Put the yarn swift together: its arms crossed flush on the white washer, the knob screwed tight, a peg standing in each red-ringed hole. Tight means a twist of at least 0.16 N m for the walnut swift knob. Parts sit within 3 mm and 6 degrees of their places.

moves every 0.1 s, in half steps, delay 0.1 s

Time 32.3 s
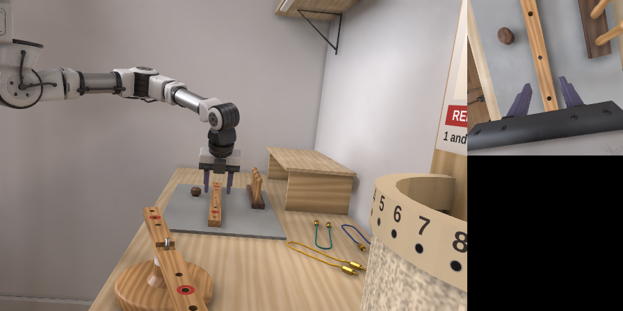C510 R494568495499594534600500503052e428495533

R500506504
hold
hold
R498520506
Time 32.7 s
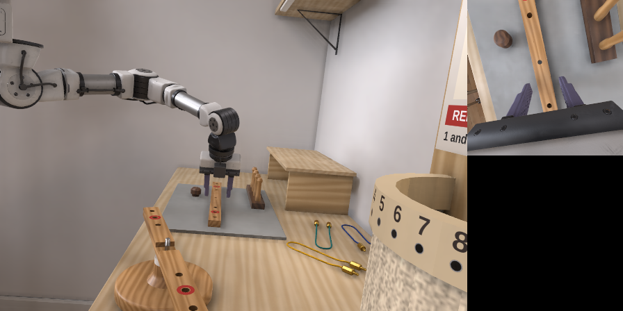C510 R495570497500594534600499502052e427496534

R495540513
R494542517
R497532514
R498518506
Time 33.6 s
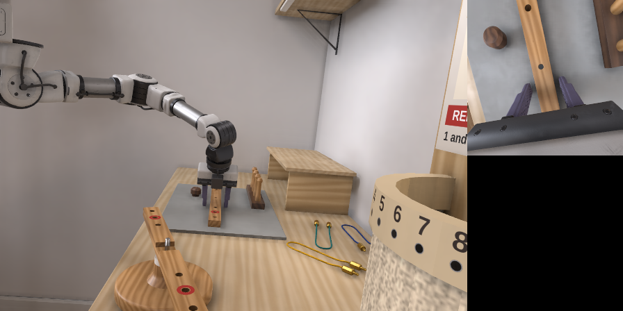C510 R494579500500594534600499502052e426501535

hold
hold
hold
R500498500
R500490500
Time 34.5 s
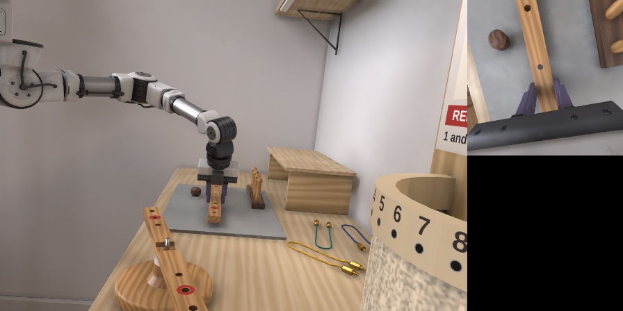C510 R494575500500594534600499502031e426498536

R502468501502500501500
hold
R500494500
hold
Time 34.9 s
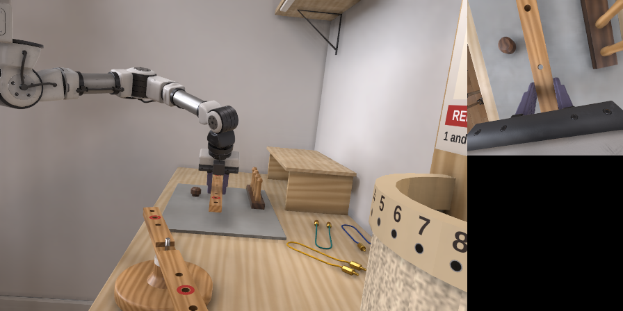C510 R494569500499594534600500502031e425495535

hold
R497480490
R494462476500504500500
R488456451500512500500
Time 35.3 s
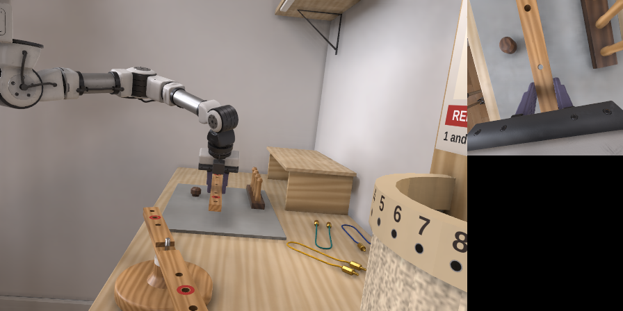C510 R493567499499594534600500502031e425494535

R482462427500522500500
R479468411500530500500
R479476407500534500500
R478482403500534500500
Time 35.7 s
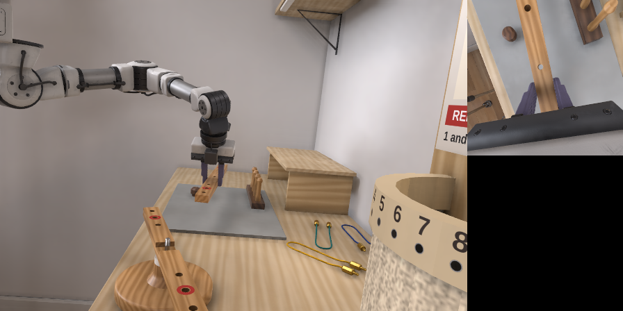C510 R490559485505594534599500487031e428489532

R476486402500536500500
R476486402500536500500
R478488403500536500500
R479488401500536500500
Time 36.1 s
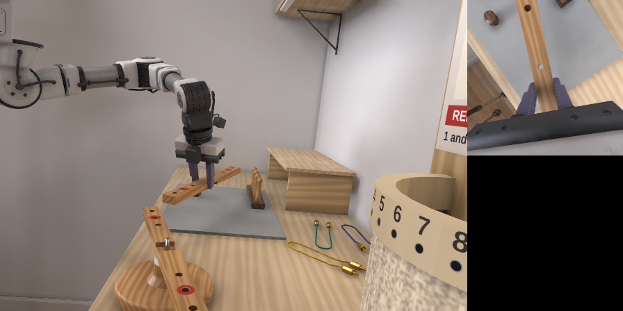C510 R485556463514594532592499461031e434487524

R477490400500536500500
R476488402500534500500
R476488402500534500500
R475488399500536500500
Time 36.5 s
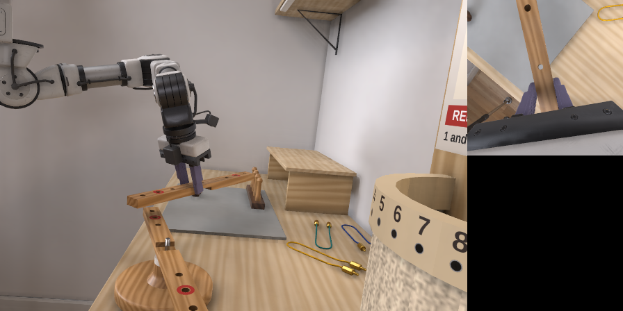C510 R480553441522594527578500437031e441486512

R475490399500536500500
R477492400500536500500
R477494400500536500500
R475496399500536500500
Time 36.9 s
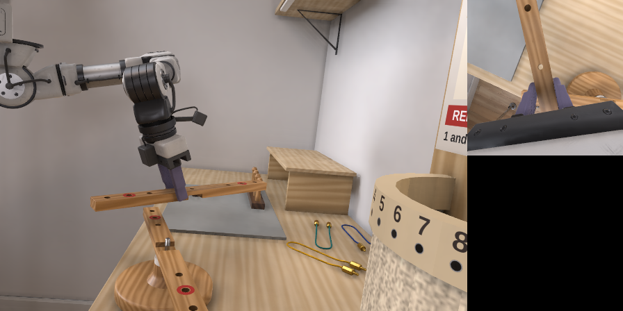C510 R475551419528594520558500418031e447485497

R475502399500534500500
R475510406500524500500
R479516418500512500500
R484520439
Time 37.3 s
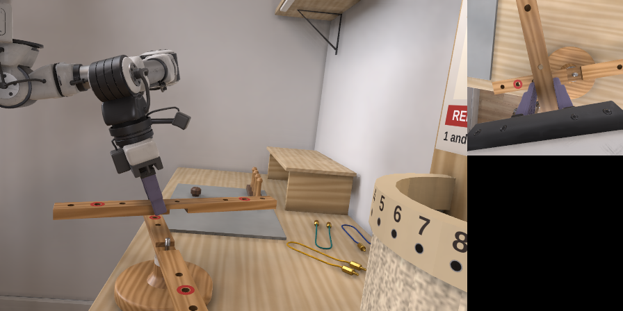C510 R469552397532594513537501407031e451486480

R489520460498502499500
R494512483
R498504495
R500500500
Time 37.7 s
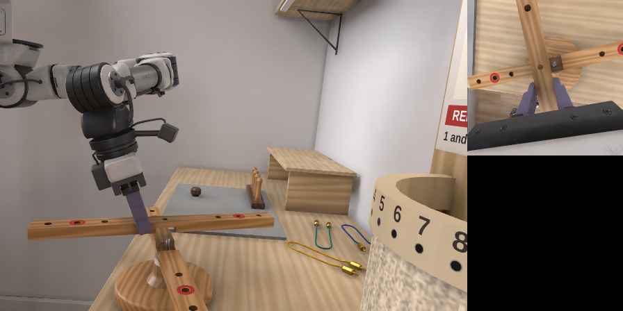C510 R467556388532594512534500406031e452489470

hold
hold
R505498491
R509498482
R508500477
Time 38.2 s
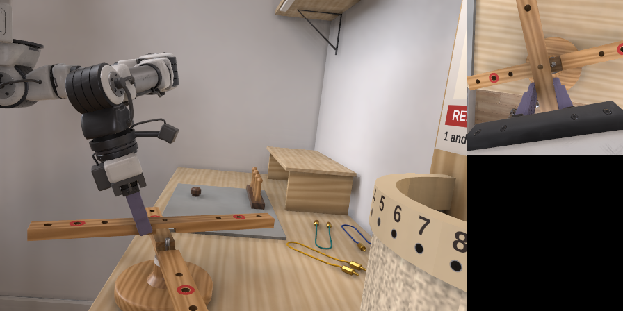C510 R467556387532594512535500406031e452489470

R508500477
R508498484
R505500491
R501506496
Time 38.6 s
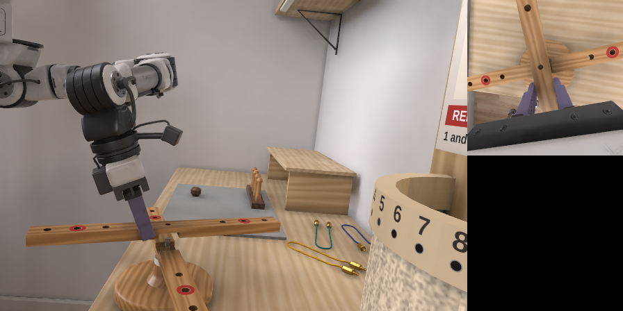C510 R469556383532594512535500406031e452490465

R501514498
R500518500
R500516500
R500514500
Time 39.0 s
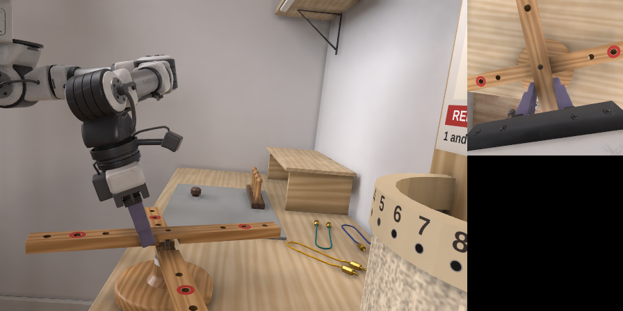C510 R469559382532594512535500406031e452491465

R500512500
R500508500
hold
hold
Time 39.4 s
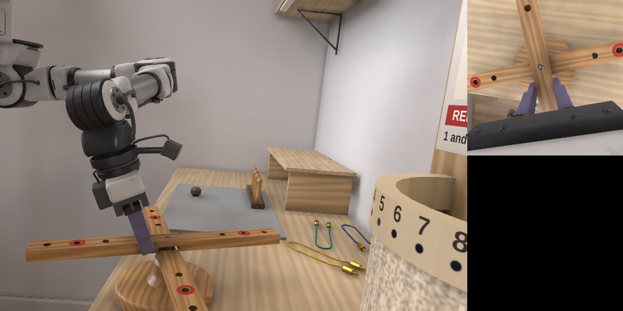C510 R470561382532594512535500406031e453493465

hold
R500506500
R500512500
R500514500
R500514500501500498516
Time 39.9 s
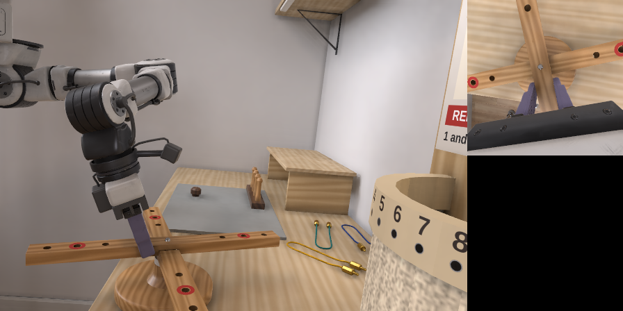C510 R470563382532594512535500406031e453493464

hold
hold
hold
hold
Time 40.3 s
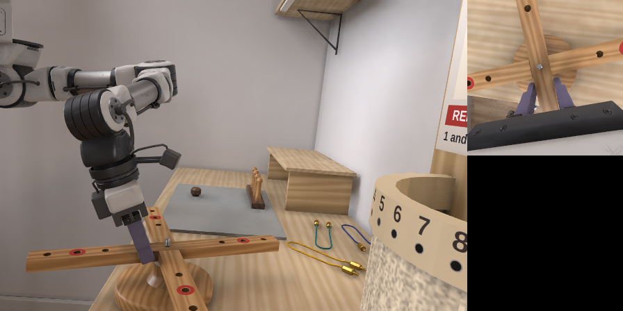C510 R470565382533594512535500406041e453494464

hold
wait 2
R500476504
R501452513
R502440541499494502500
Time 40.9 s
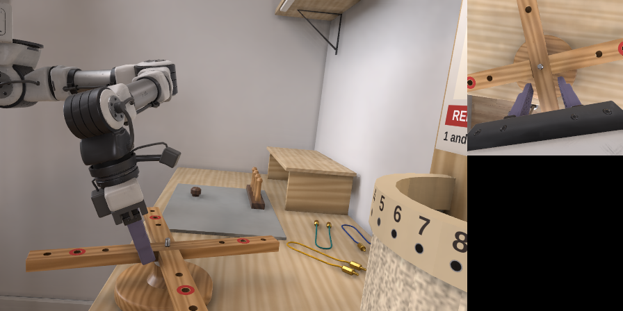C510 R470563382533594512535500406047e453493465

R504442572499488504500
R506458594498478506500e494484587
R505478608497468508507
R504494612495464509500
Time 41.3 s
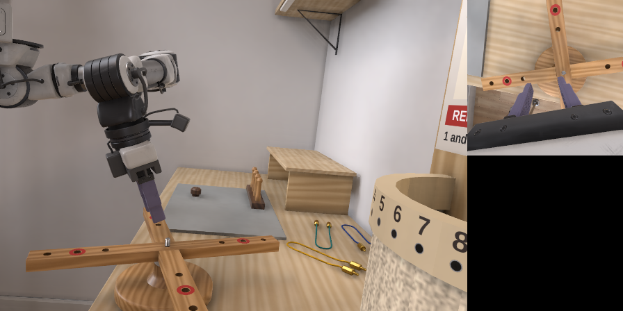C510 R470551396530594514543500410047e451487478

R504500612495462507500
R504506612495462507500
R504510610495462507500
R505510608495462507500
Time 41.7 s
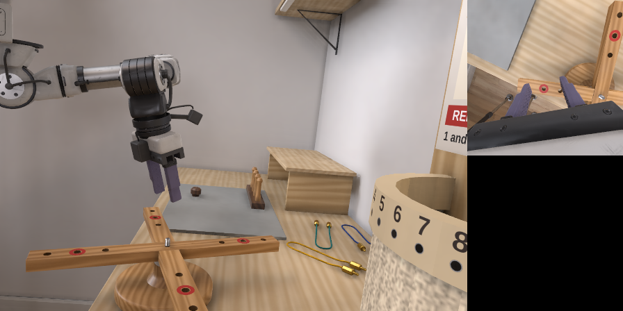C510 R471551421520597517566499425054e447487501

R505510608493464506500
R503510608493464506500
R505510608493464506500
R505510608492462505500e437518584
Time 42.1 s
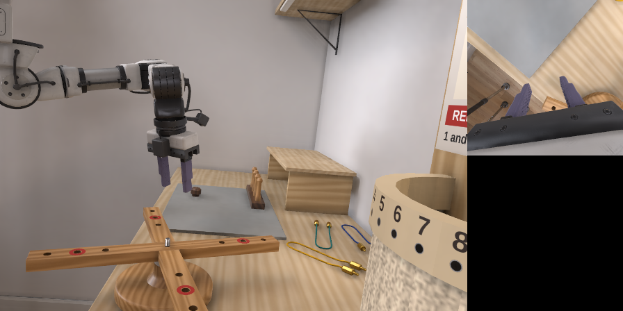C510 R472553445511598516585499447054e436489521

R505510608492462504500e436522577
R505510608492464504500
R506510606493464502500
R507510607493464502500
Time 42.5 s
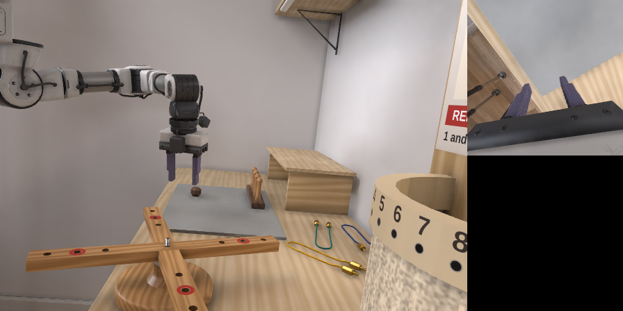C510 R473555469504599512596499472054e422493538

R507510607493464502500
R506512606491464501500
R506512606492462499500
R507516609492464499500
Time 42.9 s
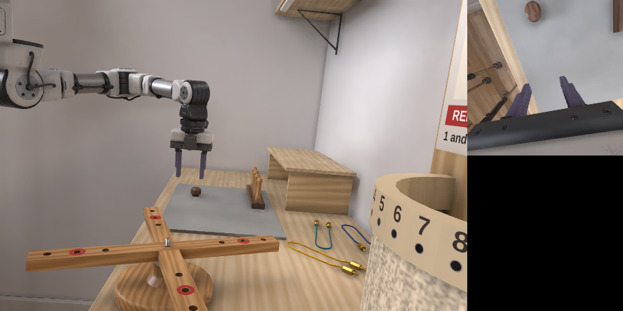C510 R474557492501600506600499500054e406496549

R507520607492466499500
R508528599496476500500
R507534586498488499500
R505538557
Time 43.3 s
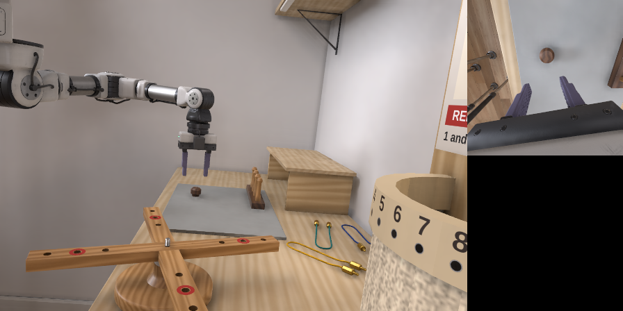C510 R476562516500600500597500524054e394500555

R502536530e492526504
R500522511
hold
hold
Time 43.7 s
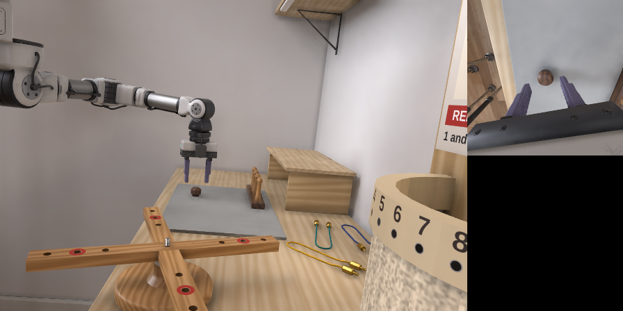C510 R476569524500600499597500526054e392505556

R501498498500498500500
hold
R500500500
R500504500
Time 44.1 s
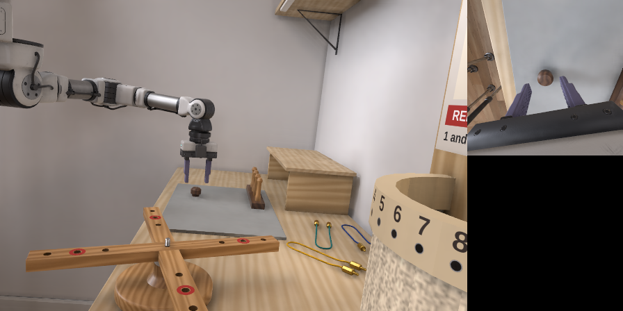C510 R477569524501600500596500527054e392505556

R500524500
R501544498502500501500
R503548499
R503538499
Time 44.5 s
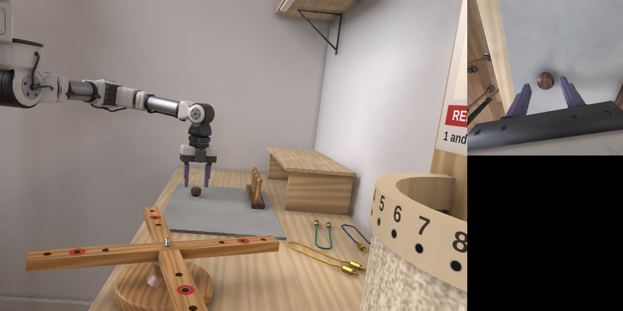C510 R477574524500600500596500527054e392507556

R501520498
hold
hold
R500500500500500500467
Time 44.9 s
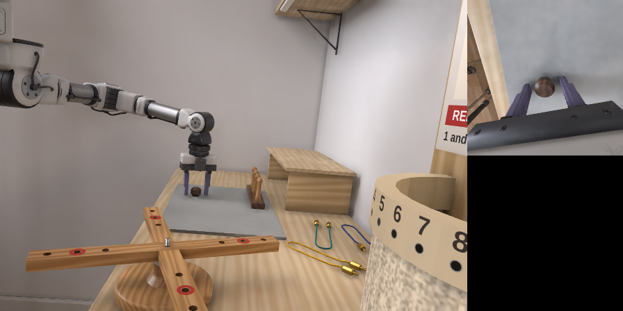C510 R477579524500600500596500527054e393509556

hold
hold
hold
hold
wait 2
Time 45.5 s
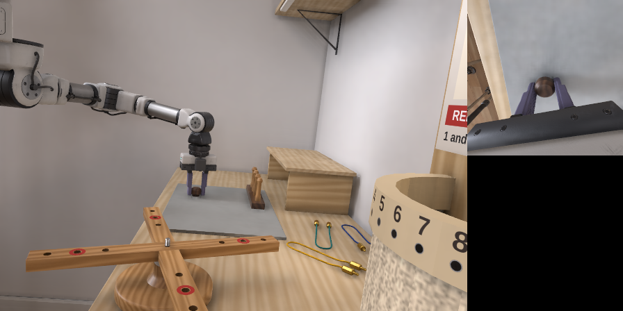C510 R477579524500600500596500527033e393509556

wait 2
R500492500
R500482500
R500470500
R500462500
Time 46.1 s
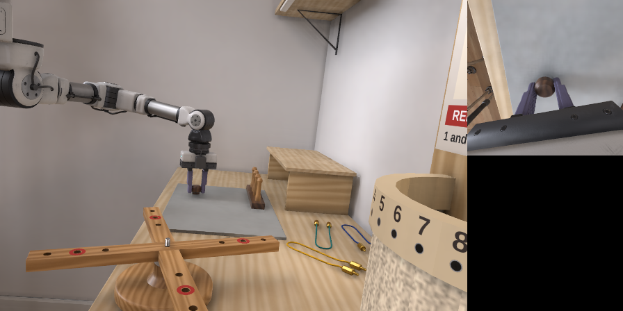C510 R477576524500600500596500527032e393508556

R499464502
R499470502
R500484500
hold
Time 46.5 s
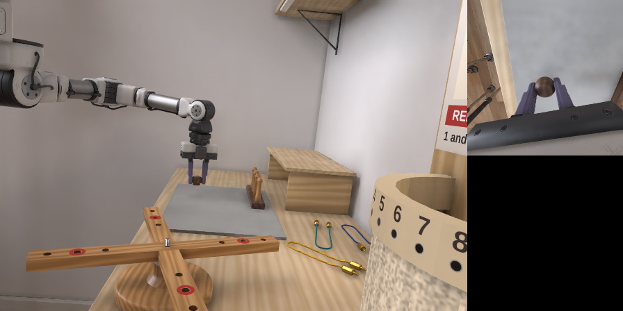C510 R477569524500600500596499527032e392505556

R500500500
hold
R501498498
R501490481
R499480461500502500500
R498478435500504500500
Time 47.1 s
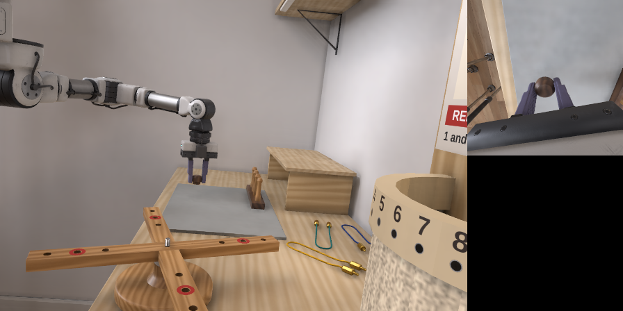C510 R477568522500600500596500527032e393504556

R498480414500506500500
R500482396500510500500
R499482387500514500500
R499482382500516500500
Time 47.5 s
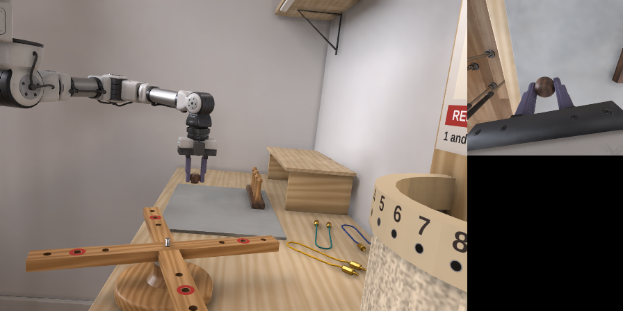C510 R477564504500600501598499522032e400501553

R499484382498514499500
R499484382497514501500e567498456
R499484382499516502500e572500448
R499484382500516500500
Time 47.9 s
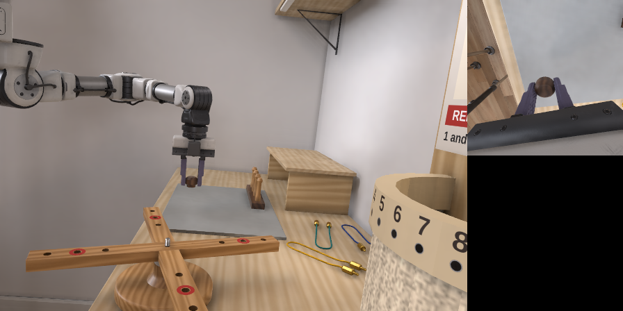C510 R476560478500600500599500511032e415499545

R498484384498514499500
R498484384498514499500
R499484382500514500500
R499486382500514500500
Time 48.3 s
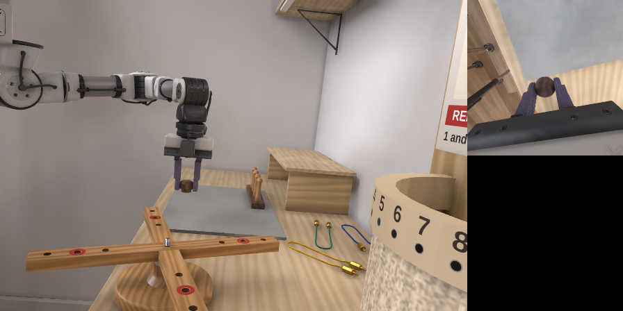C510 R476557453500600500600500499032e430497531

R499486382500514500500
R500486383498516499500
R500486383498516499500
R499486382500514500500e541500400
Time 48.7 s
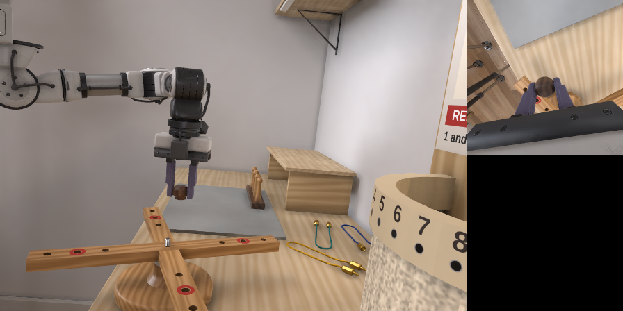C510 R476553426500600500599500488032e443495511

R499488382500514500500
R498496384499514497500
R499500387499512497500
R499508397500508500500
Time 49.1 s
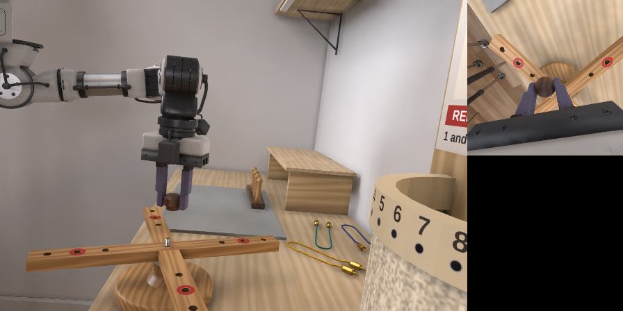C510 R475551400500600500597500477032e451495488

R499516415500504500500
R499520440
R499520461
R501514481
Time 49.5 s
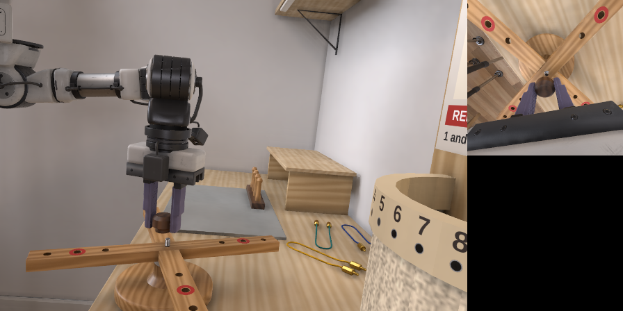C510 R475554382500600501596500473032e453496469

hold
hold
hold
hold
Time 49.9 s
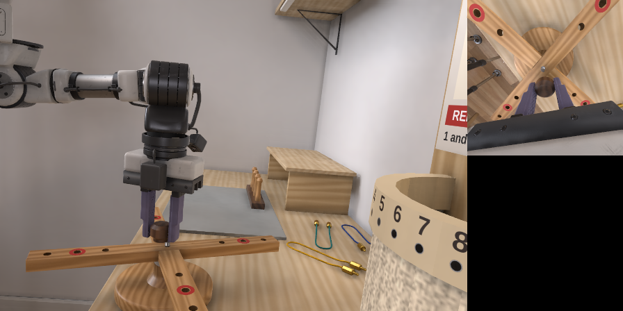C510 R475556379500600500596500473032e453497467

R504500508
R506502517
R507502522
R507502522
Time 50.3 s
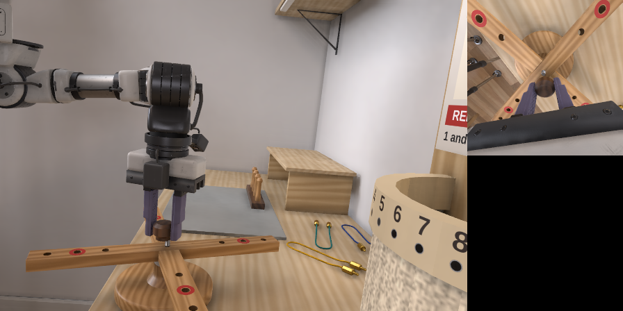C510 R476556382500600500596500473032e453497469

R505502515
R503502510
R500504504
R502508501
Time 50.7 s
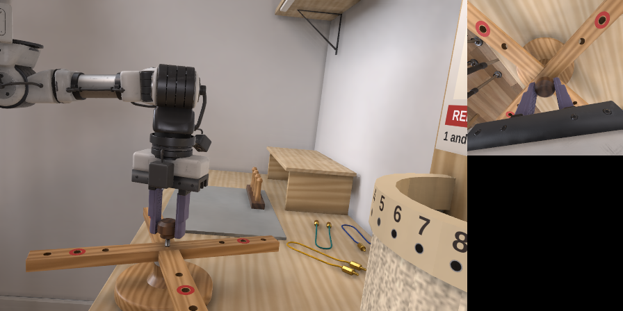C510 R477556385500600500596500473032e453497472

R500510500
R500510500
R500510500
R500508500
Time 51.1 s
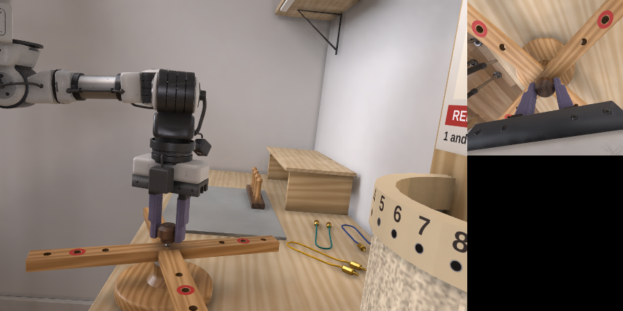C510 R477558385500600500596500473032e453498472

hold
hold
R500502500500550500500
R500502500500600500500
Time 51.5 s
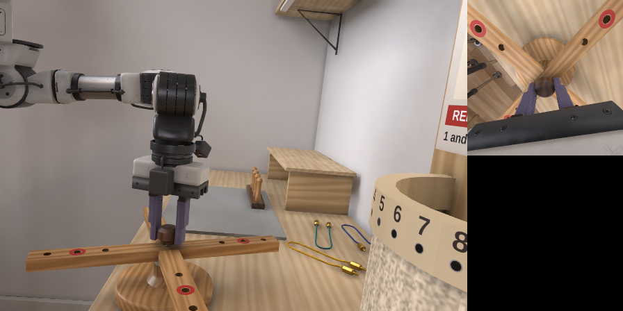C510 R477559385500600500595500469032e453499472

R500504500500618500500e500514504
R501504498500618500500
R501502498500618500500
R501504498500618500500
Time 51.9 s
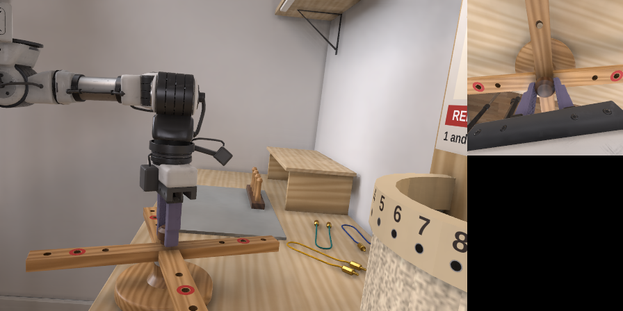C510 R477559385501600500537500407032e453500472

R501504498502618501500
R501504498502620501500
R501502496502620501500
R501502496502618501500
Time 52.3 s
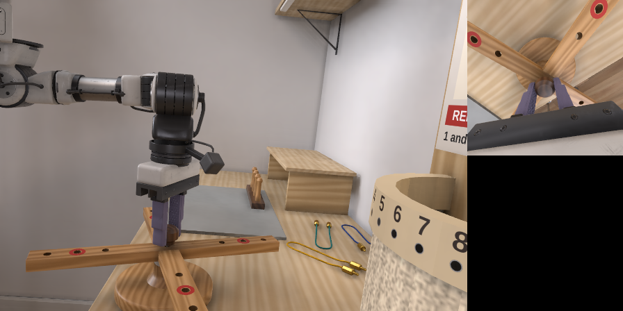C510 R477559385501600500450500414032e453501473

R500502496502618501500e500508494
R500502496502618501500
R500502496500620500500
R498502495499620502500
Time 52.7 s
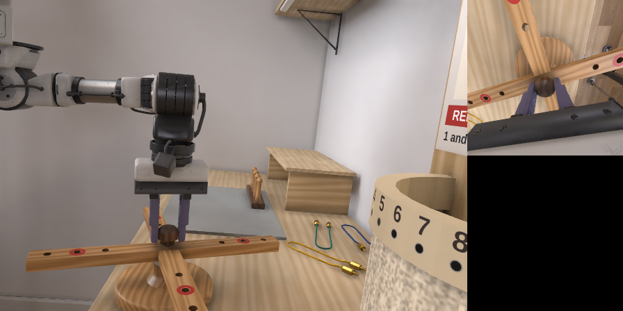C510 R477559385501600500401501485032e453502472

R498502495501618503500
R498502495501618503500
R498502495501620503500
R496502494501620503500
